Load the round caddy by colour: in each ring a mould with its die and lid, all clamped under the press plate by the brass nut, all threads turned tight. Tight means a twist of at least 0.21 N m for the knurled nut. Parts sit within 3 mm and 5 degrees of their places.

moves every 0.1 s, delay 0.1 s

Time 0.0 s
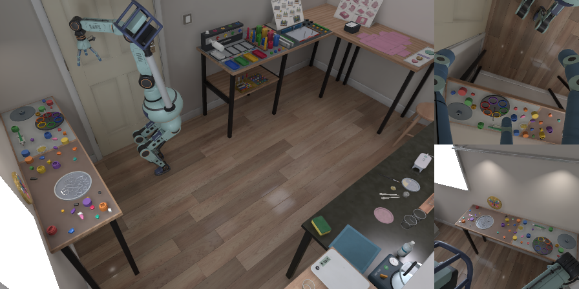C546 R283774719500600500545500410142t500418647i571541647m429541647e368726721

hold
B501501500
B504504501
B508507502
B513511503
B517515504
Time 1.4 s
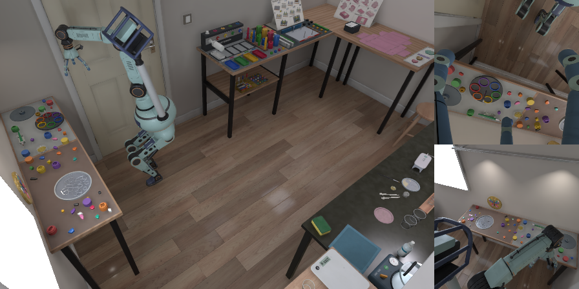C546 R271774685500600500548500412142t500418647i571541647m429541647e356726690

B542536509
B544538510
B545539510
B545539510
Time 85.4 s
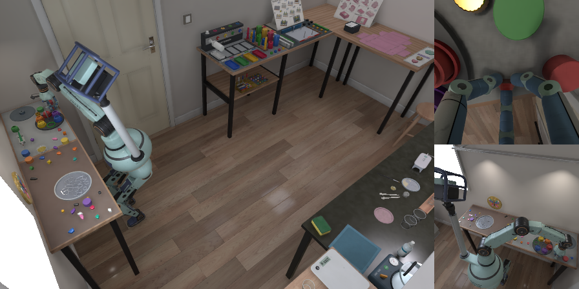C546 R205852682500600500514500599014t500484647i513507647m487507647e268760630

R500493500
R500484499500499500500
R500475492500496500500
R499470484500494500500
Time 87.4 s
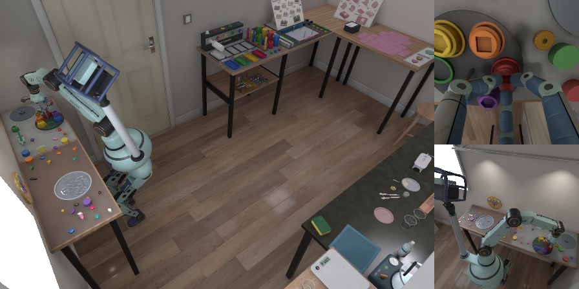C546 R204839658498600500491500600014t500485647i513507647m487507647e274748615

R500505500
R500503500
R500502500
hold
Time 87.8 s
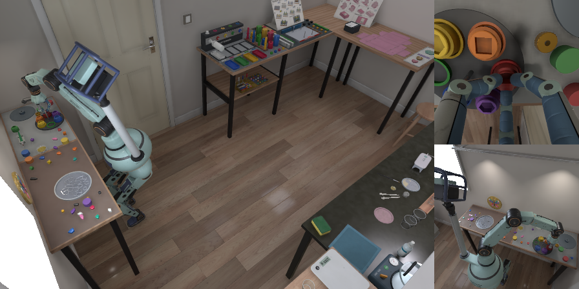C546 R204841658498600500491500600014t500485647i513507647m487507647e274748615

hold
R500501500t500502499i497499498m503498498
R500502500t500501500i499500500m501499500
Rt500499500i501501500m499501500
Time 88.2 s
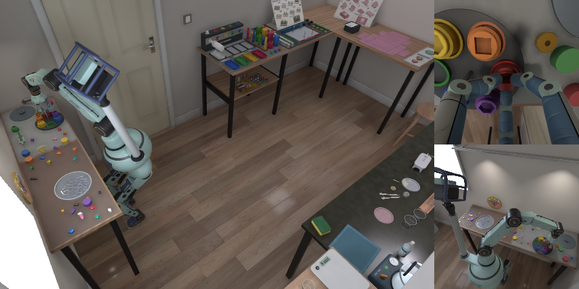C546 R204841658498600500491500600014t500485647i513507647m487507647e274748615

R500499500t500497500i503502500m497502500
R500494500t500495500i504503500m495503500
R500489501t500487500i511507500m488507500
R500490510500500499500t500490500i509505500m491506500
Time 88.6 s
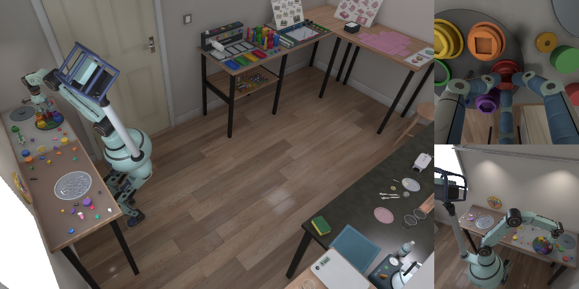C546 R204840658498600500491500600020t500482647i516509647m485509647e274748615

R500495519m494504500
R501500520500500498500
R500502514
R500505506500500499500
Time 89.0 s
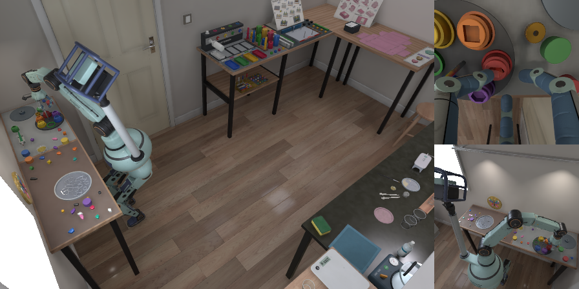C546 R204837665499600500491500600040t500472647i524514647m476514647e273749618

R500508501
R500509499
R500508498
R500508499
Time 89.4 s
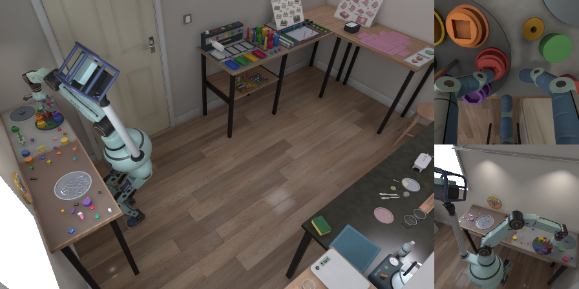C546 R204840666500600500491500600040t500472646i524514647m476514647e272751619

R500508499
hold
Rt500496502
hold
Rt500495503
R500505501t500494503
R500498501
